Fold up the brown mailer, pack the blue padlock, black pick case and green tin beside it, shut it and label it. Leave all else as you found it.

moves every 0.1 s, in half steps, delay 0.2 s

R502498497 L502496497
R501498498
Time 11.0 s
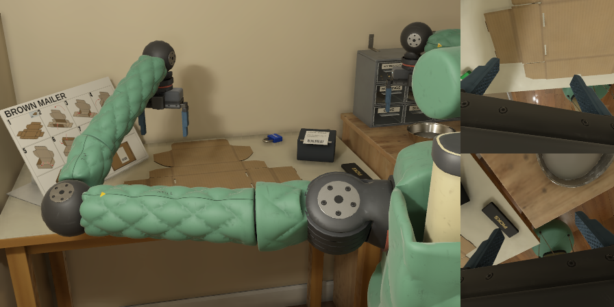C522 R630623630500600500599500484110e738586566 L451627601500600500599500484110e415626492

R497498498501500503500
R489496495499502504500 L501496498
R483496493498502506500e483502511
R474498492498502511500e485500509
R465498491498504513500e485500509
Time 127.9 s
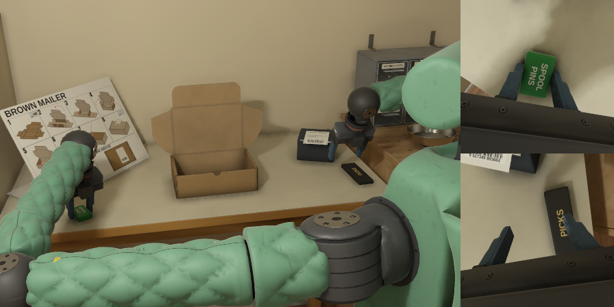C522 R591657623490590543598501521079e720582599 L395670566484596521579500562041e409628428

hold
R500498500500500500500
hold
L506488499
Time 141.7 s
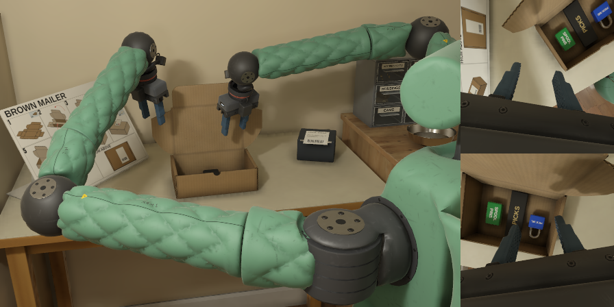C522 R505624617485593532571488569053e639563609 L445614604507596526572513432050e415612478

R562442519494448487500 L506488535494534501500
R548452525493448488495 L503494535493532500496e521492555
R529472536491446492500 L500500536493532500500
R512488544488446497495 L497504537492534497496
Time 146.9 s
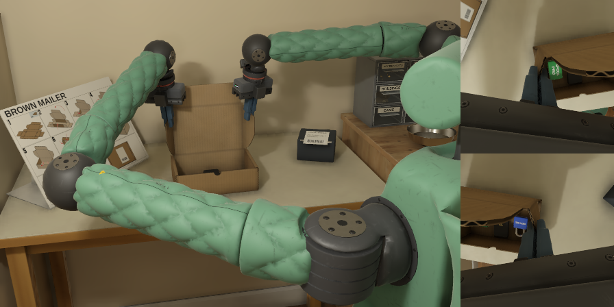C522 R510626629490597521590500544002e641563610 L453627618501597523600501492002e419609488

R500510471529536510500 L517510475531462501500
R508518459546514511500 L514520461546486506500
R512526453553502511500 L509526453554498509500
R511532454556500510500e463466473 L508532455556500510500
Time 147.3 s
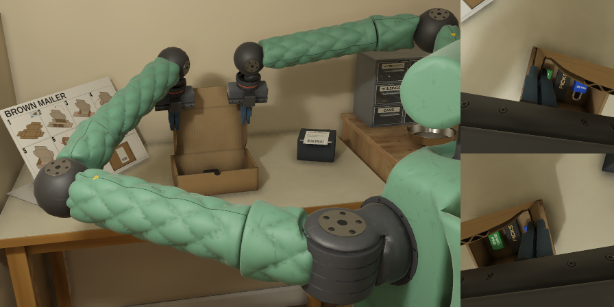C522 R509629622492589545599502512002e637554605 L457629612489589545597499526002e414613476

R511536462556500510500e446474474 L508538462554500512500
R510540466556502510500e433484475 L508542467554500512500
R509544472554502512500e419498478 L506546473553500511500
R509544475553500511500e407508477 L505548474553502511500
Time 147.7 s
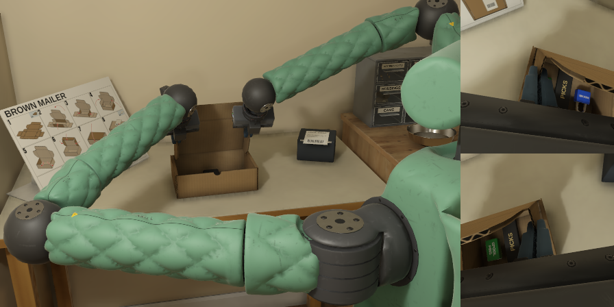C522 R510636614487566574599504514002e628547598 L458636605484565574597496525002e409624452

R509540482548496503500e411512479 L503542481544508517500
R510532488540492493500e422512480 L500534486532510521500
R509516494523494494500e453510488 L501520491517506514500
hold
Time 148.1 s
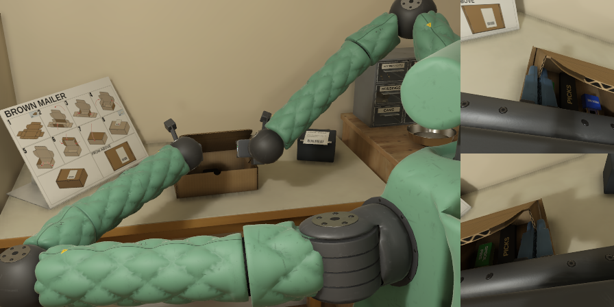C522 R511645610483534593598502518002e612547593 L459645600482533593598498520002e409635438

hold
hold
L501500498500500500512
hold
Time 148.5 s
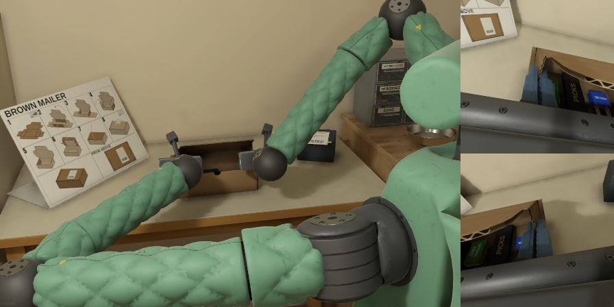C522 R512647609481528594598499520002e610547592 L459647599482527594598502518002e409636437

hold
hold
R503496499502500501500 L503494495
L509486468
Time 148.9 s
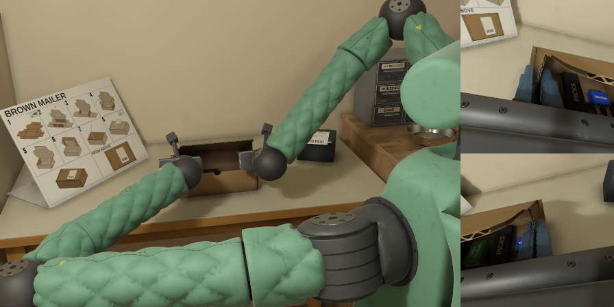C522 R512647609481528594598499520002e610547592 L459647599482527595598501518014e409636436

L510478442496502502512
L488470449480508508500
L463464476464516515510
L452460492456520519500
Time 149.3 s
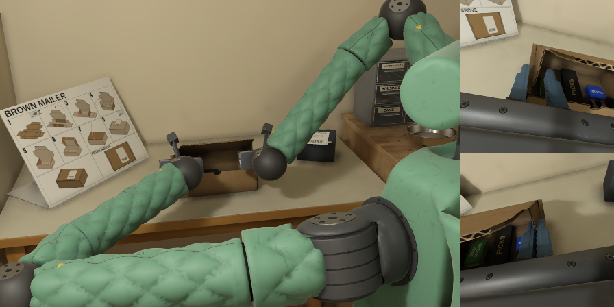C522 R512647609481528594598499520002e610547592 L459645591483530594599503517026e409631428

L451460491452524521500
L459462492451530523511
L472466498454536522500
L485474504458540523512
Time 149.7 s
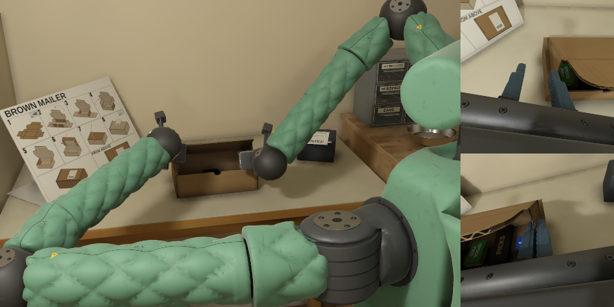C522 R512647609481528594598499520002e610547592 L448637589490557582598521497046e409621429

L493478510460546524500e499472564
L498480513462546521512e500474572
L503482514463546519500e503476579
L504484515465548520511e507474584
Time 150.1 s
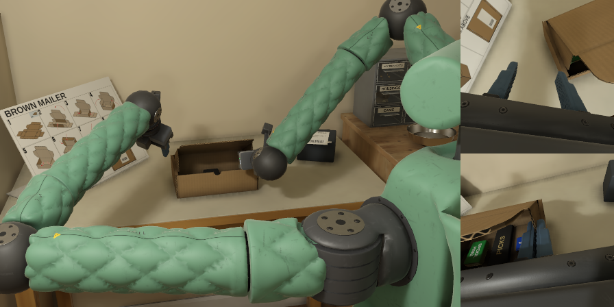C522 R512647609481528594598499520002e610546593 L445631591503581559584530455071e409614441

L504482515465550520500
L504482515465548520512
L504484515465548520500
L506482516465548520512
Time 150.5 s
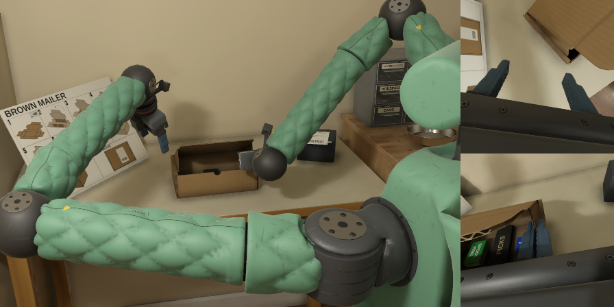C522 R512647609481528594598499520002e610547592 L445629594507594533557524421094e411608458

L511480517467548521500
L537480517472540517500
L581484520483524511500e526478577
L611494521494510506500e525482567
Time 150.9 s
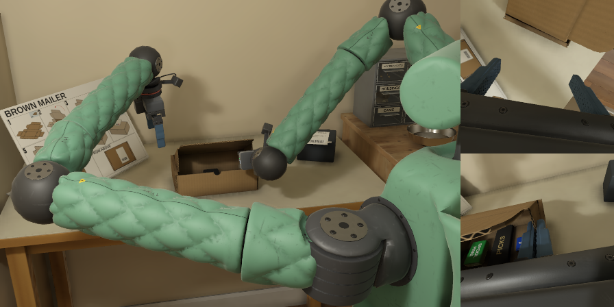C522 R512647609481528594598499520002e610547592 L448625598501600508523508403106e416602476

L624500520499502502500e525494567
L628506520e527500568
L627508519e528498566
L627506519e534498573
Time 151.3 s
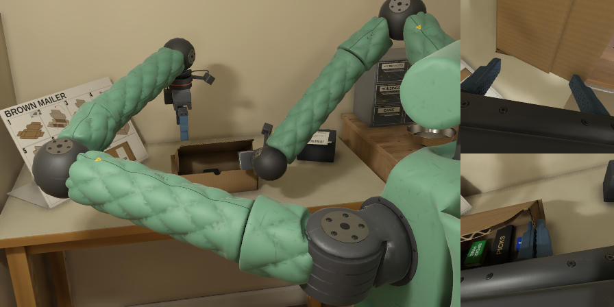C522 R512647609481528594598499520002e610547592 L470625602499600505519505402106e421598489

L629506518e537498575
L601504514
L547500505
hold
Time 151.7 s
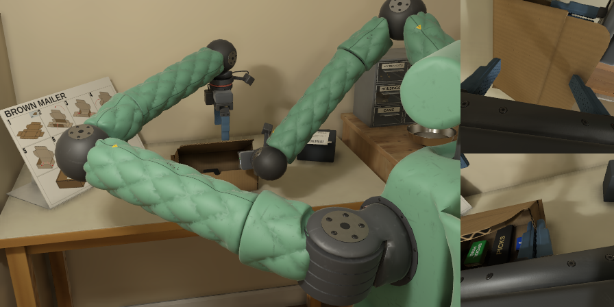C522 R512647609481528594598499520002e610547592 L499627606498600505519505402106e428596503

hold
hold
hold
R504496501502500501512 L504496501
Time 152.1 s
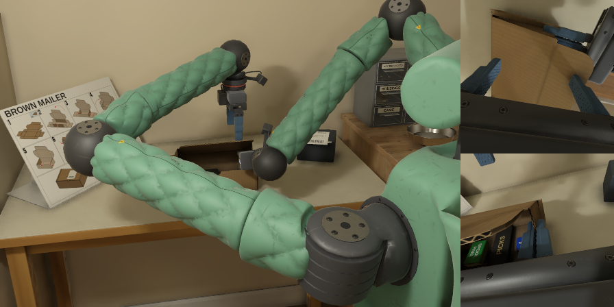C522 R511647609481528594598499520002e609547592 L500628606499600505519505402106e428596503

hold
hold
hold
R506492480
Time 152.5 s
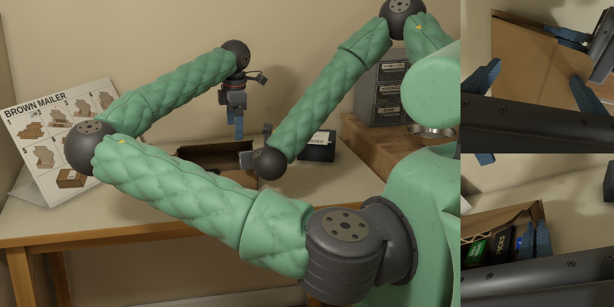C522 R512647610481528594598499520014e610547592 L500628606499600505519505402106e428596503

R513484448e487498491
R532478452491494492509e527482499
R563476489472482477500e606468517
R583476526458476470506e668470529
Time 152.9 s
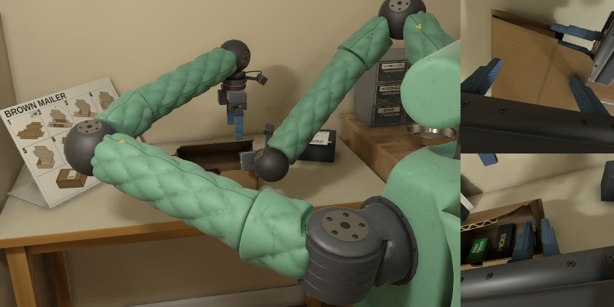C522 R513645603481528594598498521023e612544591 L500628606499600505519505402106e429596504

R586480537452474471500e680484528
R560488554449482479504e652512531 L503506495
R522496579443496491500e611542540 L501520488
R490508602440508501503e568568550 L500536481
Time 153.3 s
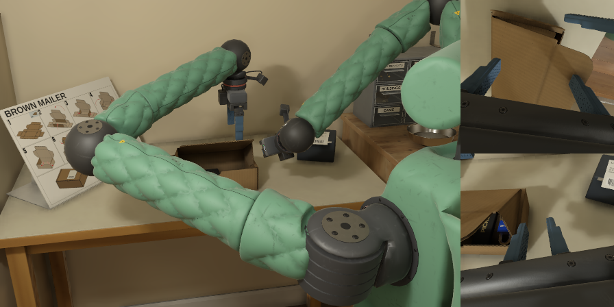C522 R531640610475563573591488541033e648538595 L501628606499600505519506402106e428596503

R476512609439516505500e534580554 L502546479
R472510611440518508503e513592557 L503552481
R473508607441518509500e497600555 L505556484
R462512590442514515504e484610557 L505558484
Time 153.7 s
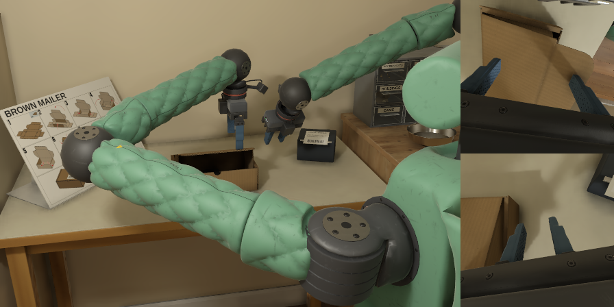C522 R527643630478587544594506534039e659553605 L500636603499600505519505402106e426601500

R442524555444504523500e471622555 L506564487
R423534519449494531504e466632552 L504556491512500503500
R408540487455488540500e465642546 L502536497530500505500
R410546462461488541503e467640538 L501516503539500507500
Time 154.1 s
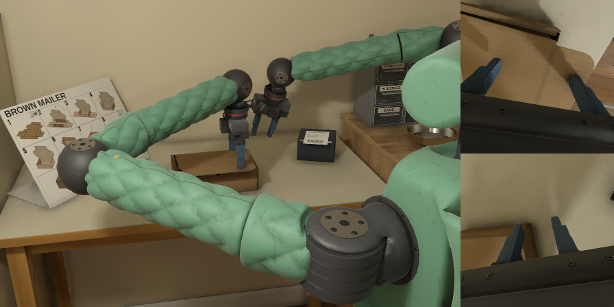C522 R514648647465594501592534520047e656577616 L501652600498600509519509402106e423607497

R425558443469488537500e473638530 L499514512539500509500
R452550449478492526500e481604518 L498514521535500509500
R480526472490496512500 L497512522527502506500
L498510513526502505500
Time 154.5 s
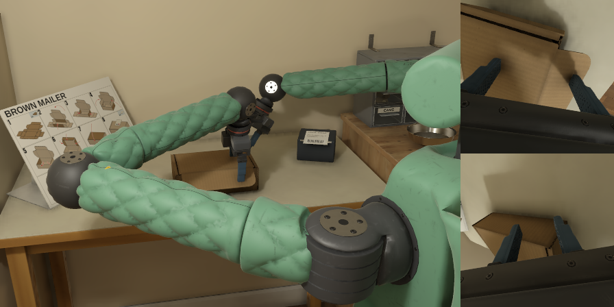C522 R498660639443579476578560515050e652601622 L501654602493594534518535408106e420611491

L501514498534500506500
R501498491 L504518479533500508500
L507516464521500504500
L509500465498500499500
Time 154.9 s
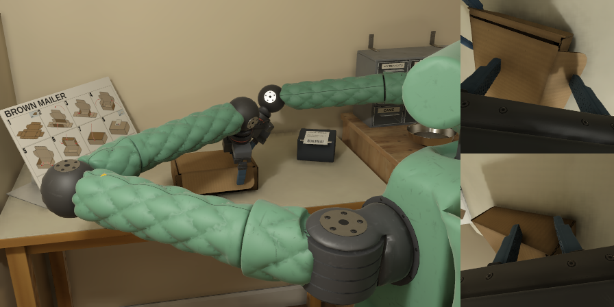C522 R498660638442578475577562515050e652602622 L501656600490585551516552416106e417614484

L508484474473500494500e508478517
L507478486466500494500
L506486494481500497500
hold
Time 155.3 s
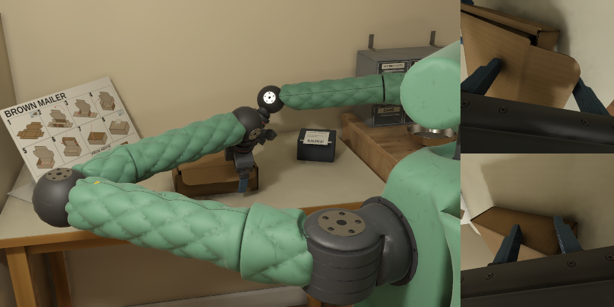C522 R498660638442578475577562515050e652602622 L502655595492591542517542411106e418611485

hold
hold
hold
hold
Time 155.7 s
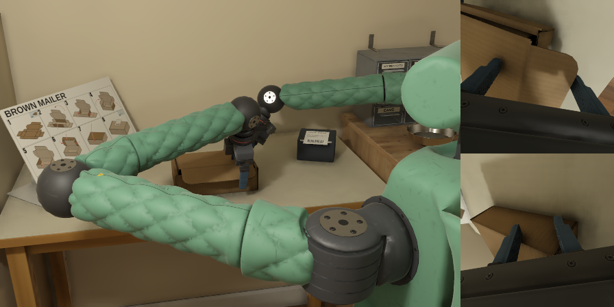C522 R497660637443578475577562515050e652602622 L502654595493593537517538409106e418611485

L502498501
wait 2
L503498499
hold
L503498499498500499500
L502492508488500497500
L500486514481500497500
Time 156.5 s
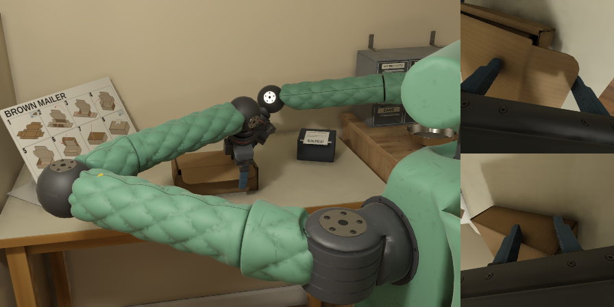C522 R498660637443578475577562515050e652602622 L502654595493593537517537409106e418611485

L500486514496500499500
L500490514515500503500
L496484517511500502500
L497472522497500501500
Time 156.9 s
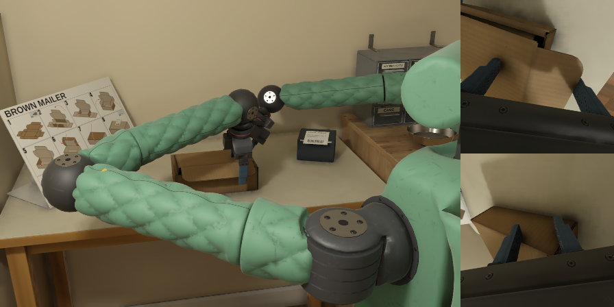C522 R498660638442578475577562515050e652602622 L502653597494594532518533407107e419610488

L496470531491500499500
L496478538489500498491
L495488537496500499500e513494530
L494496534506500502476
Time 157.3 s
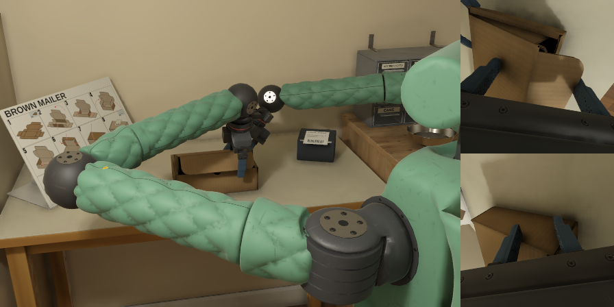C522 R498660638442578476577562514050e652602622 L501647603494595530518530406107e421607493

L495512530517500504500
L495524523517500504500
L496522514506500502500
L501512506497500501497
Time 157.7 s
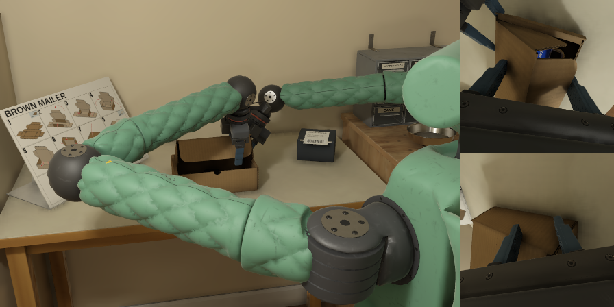C522 R498660638442578476577562515050e652602622 L500646610492589544517545412085e421608492

hold
hold
L503504499479500496500
L503504499464500493500
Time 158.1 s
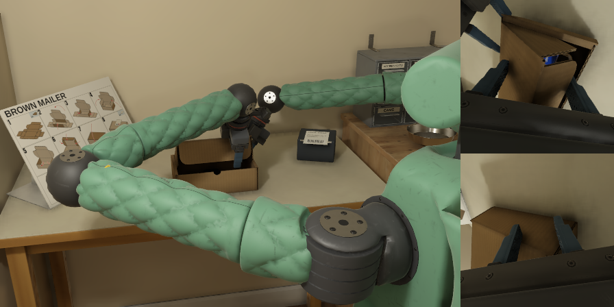C522 R498660638442578475577562514050e652602622 L499647611491589545516546413084e421608492

L503508499458500491500
L503512499455500492500
L502514497466500494500
L504512493481500497517
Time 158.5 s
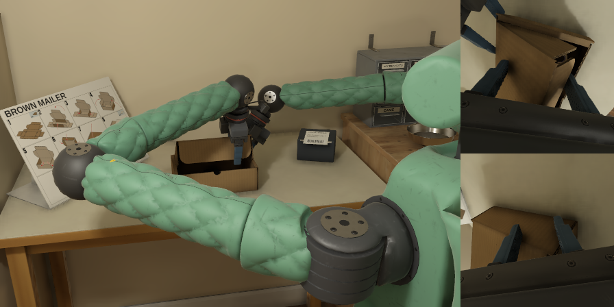C522 R498660638442578475577562515050e652602622 L499646611495597526518526405084e425606500

L504512483485500497500
L507512476481500497500e507504514
L506510480481500497500
L504514491481500497500
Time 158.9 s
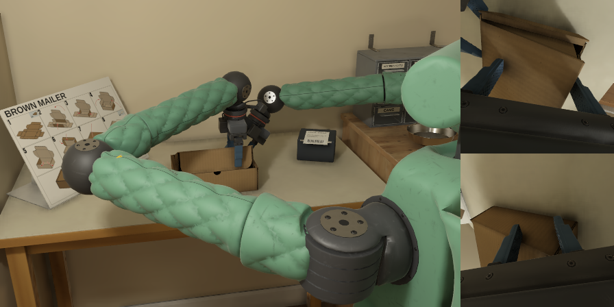C522 R498660637443578475577562515050e652602622 L500649608498600509518509402100e426606502

L503518495476500496500
L502518497476500496500
L501512498485500497500
hold
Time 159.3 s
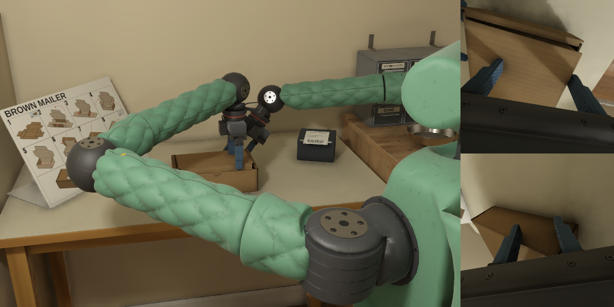C522 R498660637443578475577562515050e652602622 L500652607501600494518494402100e428607507

hold
R517462514517504492500 L489470498498488499496
R536426529534506484500 L474438500501474496487
R548410525546506478500e503378473 L459436497504460493500e493482478
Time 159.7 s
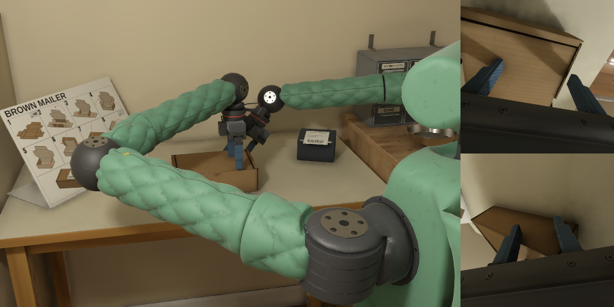C522 R499659639444580479579559517050e652598621 L499650607502600493521492403100e429606506

R553426514551504474500e497376465 L449462497506450494487
R553442506550500471500e488392463 L444482501507446493500
R557458504546496466497e481408463 L443492506507444493491
R559470498544490462500e472418462 L442492507507444493500
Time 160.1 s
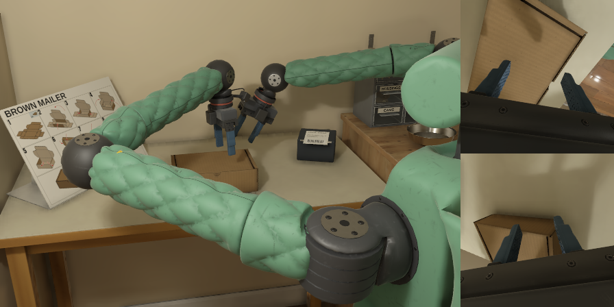C522 R510642643460591512588535532050e655570614 L489641608509600499553494416079e424603498

R562478490542488458500e469428463 L443490506507446493492
R562484483539486456500e464438464 L445486504507446493500
R560488482537484455496e461444465 L443486503507446493491
R560490482537484455500e457446464 L442488505507446493500
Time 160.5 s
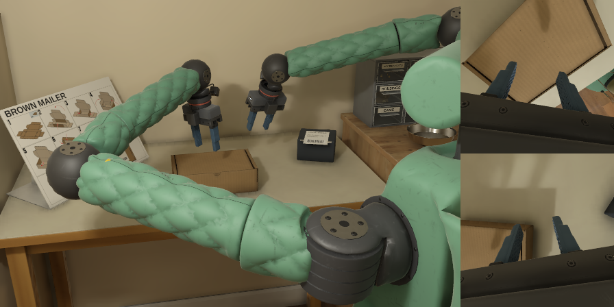C522 R522637641485591538589496545047e652552604 L476640609513599509583494444062e420604489

R558492481534484455500e454450465 L445490504507446493492
R558494481534484455500e461474479 L445490504507446493500
R561498480535484454496e469500496 L439488505509444494491
R557502483535484454500e473520511 L442488505508446496500
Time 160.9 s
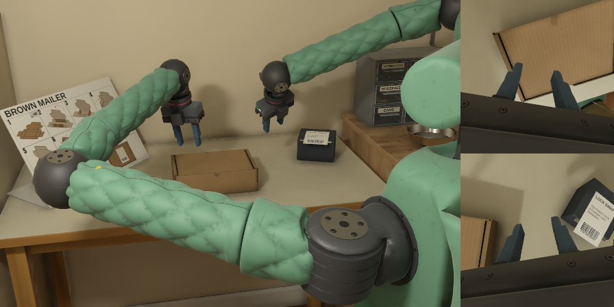C522 R535635637508579561575455548043e647540596 L462638610513597519598490483045e417605481

R555504481537484455500e467514507 L447488504506450494500
R554510480536484457500e467518510 L467492502505470496500
R552510479536486457497e457510503 L489494498503490499500
R552514479536486457500
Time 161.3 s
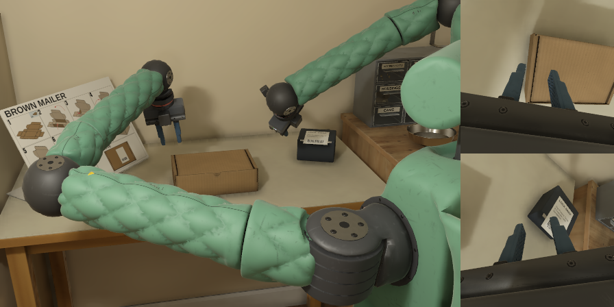C522 R545636634520557580552425541039e643541596 L451636612509596527598486515036e415605475

R552514477537484455500
R552516477537484455500
R545514479532486459500e424492474
R530508487519492474500
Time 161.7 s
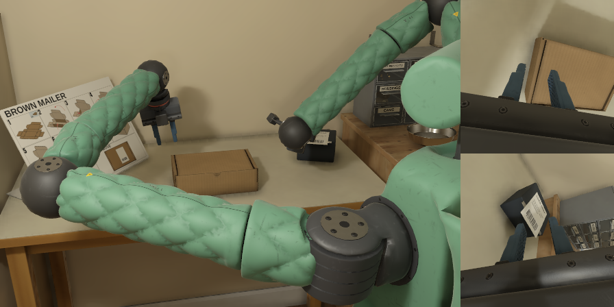C522 R557640629523522595515403519036e632537592 L451636611509596528598486517036e415605475

hold
hold
R503498499500500500500 L504496501
R501498498
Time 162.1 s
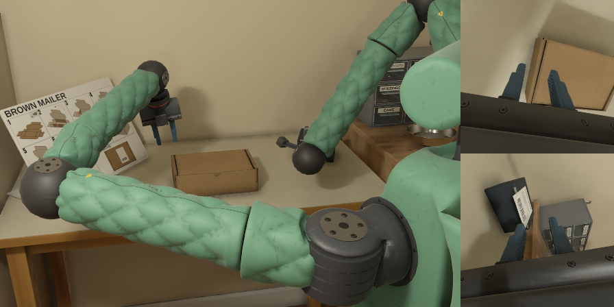C522 R561641627522511597503401510036e626535589 L451636611509596528598486516036e415605475

R502504504500500500494
R508532539
R516556573500502500488e490554541
R517550579e496550538
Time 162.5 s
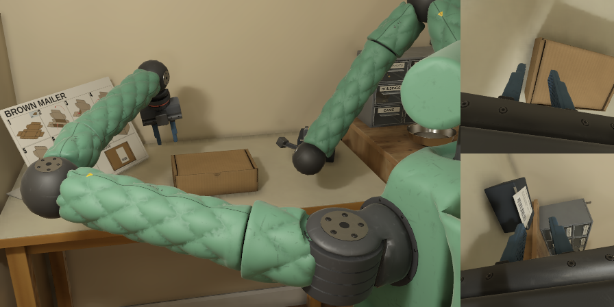C522 R561644631521510597502401510030e626538591 L451636611509596528598486516036e415605475

R515526560e511540531
R512510539e517532525
R510502525502500501476e510526521
Re503518514
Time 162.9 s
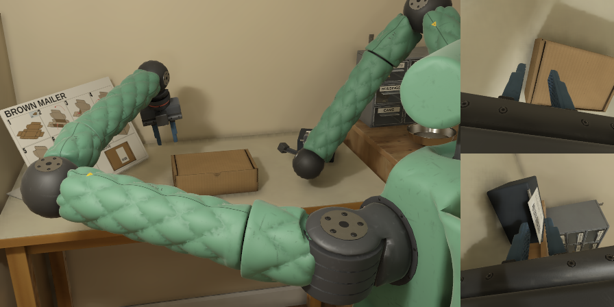C522 R564652644522510597502401510024e629545597 L451637612509596528598486516036e415605475

hold
hold
R502502501497500501500
hold
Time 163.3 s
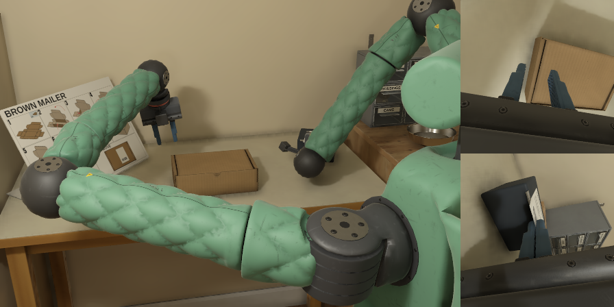C522 R564652646522509597502400509000e629546598 L451636611509596528598486516036e415605475

hold
R498450489e543504511
R487404472497498501500e558478495
R457400452499492502500e514462476 L505492496500500500500
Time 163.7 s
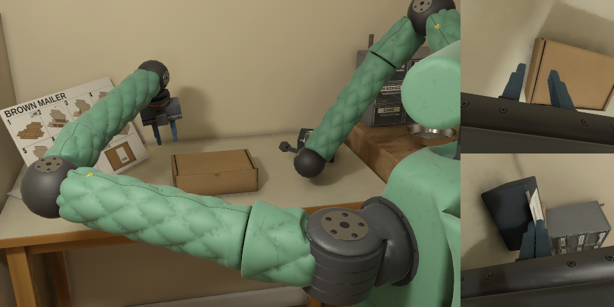C522 R564651646522510597502400509000e634546599 L451636612509596528598486516036e415605476

R423426442502488501500e461472472 L502492494
R395462440500484500500e429492480
R385490446500482500500e413510486
R384500447500482500500e410518488
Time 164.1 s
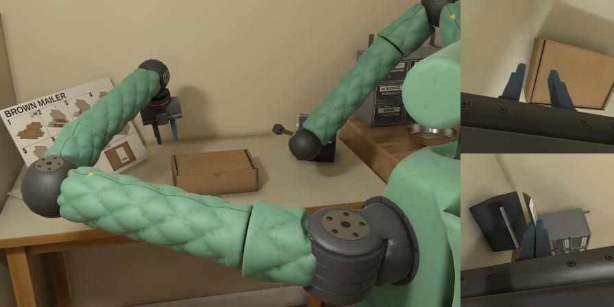C522 R548633634514510598502401510000e630538592 L451636611509596528598486517036e415605475

R388498445500482500500e412518485
R386496441502480501500e411518482
R384496440502480501500e412522480
R383498442500480500500e414524477
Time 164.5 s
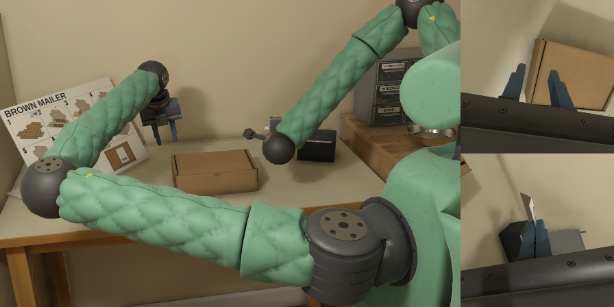C522 R526633625503511599500401511000e612540588 L451636612509596528598486516036e415605476

R386500444500480500500e417526476
R397514442500482500500e418534479
R416526442499486502500e422540484
R455520466500492500500
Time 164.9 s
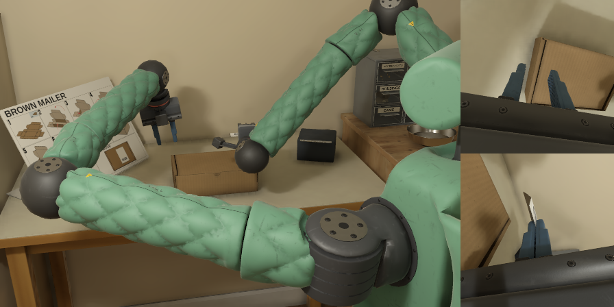C522 R497635610487510599499401510000e595544582 L451636611509596528598486516036e415605476

hold
hold
hold
R503514495 L551502514491500503500
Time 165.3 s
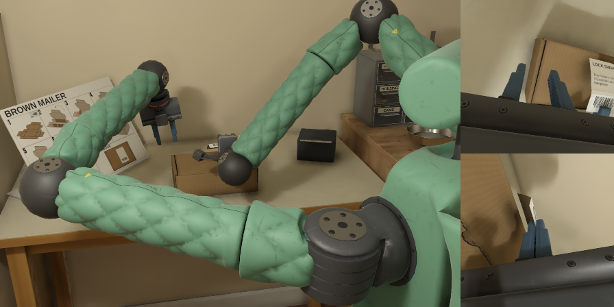C522 R491637606484510598498401510000e590546581 L451636612509596528598486516036e415604476

R504532491 L598508529478502507500
R506540492 L621510539473502508500e549478619
R506536492 L614508537476502508500e553478612
R504528491 L613516532477502509500e557488610
